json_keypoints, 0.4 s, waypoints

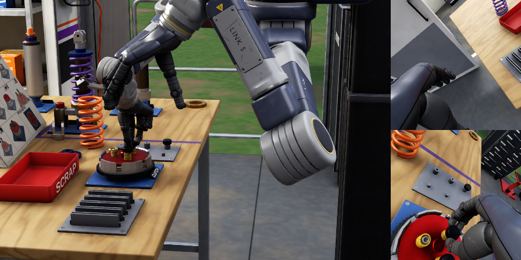R 463 -136 88, 0 -1 -100, -15 -99 1, 18, tips 14 31 124, 24 63 125, 6 63 125, -10 43 57, -21 42 52. L 305 370 328, 0 0 -100, -100 0 0, 96, tips 15 12 123, 21 -106 124, 4 -106 125, -13 -107 122, -28 -104 102. Base. Camera 61 1433 603, 14 -95 -29, -99 -15 -1
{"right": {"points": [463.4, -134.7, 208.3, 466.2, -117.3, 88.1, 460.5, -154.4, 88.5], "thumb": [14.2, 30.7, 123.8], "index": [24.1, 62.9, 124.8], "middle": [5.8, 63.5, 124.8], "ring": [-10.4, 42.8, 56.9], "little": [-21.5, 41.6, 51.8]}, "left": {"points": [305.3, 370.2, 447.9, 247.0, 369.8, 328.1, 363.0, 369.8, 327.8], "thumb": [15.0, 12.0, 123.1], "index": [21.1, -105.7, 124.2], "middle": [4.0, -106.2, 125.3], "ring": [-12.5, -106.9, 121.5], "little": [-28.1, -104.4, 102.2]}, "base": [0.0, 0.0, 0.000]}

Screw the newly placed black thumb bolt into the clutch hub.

{"right": {"points": [464.5, -134.9, 208.8, 467.4, -116.6, 88.7, 461.4, -155.0, 88.9], "thumb": [14.2, 29.4, 124.0], "index": [23.7, 64.8, 125.3], "middle": [5.9, 65.2, 124.8], "ring": [-10.8, 42.9, 56.4], "little": [-21.4, 41.1, 51.6]}, "left": {"points": [305.1, 369.6, 448.1, 246.9, 369.3, 328.2, 362.9, 369.3, 328.0]}}
